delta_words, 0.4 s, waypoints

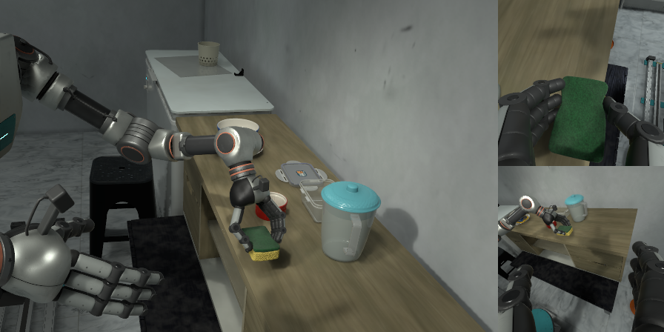R -150 389 512, 60 43 67, 69 15 -71, 126, tips 0 -75 145, 23 74 147, 0 74 147, -23 74 147. L 74 631 927, 33 79 -51, -89 9 -44, 51, tips 0 36 145, 23 -29 146, 0 -32 146, -23 -34 147. Base. Camera 717, 3 43 90, 100 -7 0

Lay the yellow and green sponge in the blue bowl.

R right 0 L left 7 up 61 away 77 ccw 11 close 15t500498500i500499500m500502500r500502500 B500500500
